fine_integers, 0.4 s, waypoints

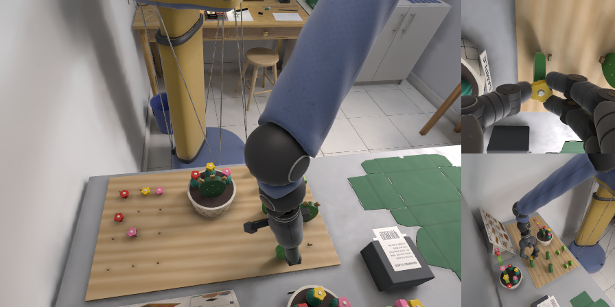R 499 -833 132, 22 14 -97, -41 91 3, 13, tips 0 -18 176, 15 17 177, -15 17 178. Base. Camera 411 -1126 740, -15 65 -75, 96 28 4
49899,-83328,13201,-6064,28308,1274,1257,0,-1771,17559,1517,1742,17725,-1517,1729,17776,0,0,0

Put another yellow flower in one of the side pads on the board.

50185,-83205,11942,-6057,28304,1261,0,0,-63,16788,1517,414,17222,-1517,40,17086,-1,4,2
